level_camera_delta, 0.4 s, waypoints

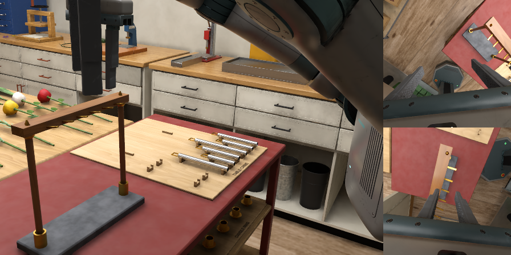R -182 209 819, -2 100 -3, 92 1 -40, 42. L -144 132 560, 0 100 1, -35 -1 94, 128. Base. Camera 550, 2 35 94, 100 -5 0

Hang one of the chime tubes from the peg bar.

R616547585486444502496 L500500502 B500500500
